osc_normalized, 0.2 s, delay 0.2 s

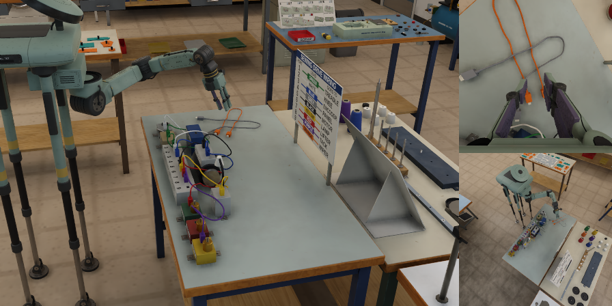R 798 33 111, 34 -4 -94, 72 -63 29, 31. Base. Camera 463 -2081 1060, 15 86 -49, 99 -16 1

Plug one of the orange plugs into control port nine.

[0.032, -0.106, -0.057, -0.047, 0.181, 0.124, 0.48, 0.000, 0.000, 0.000]
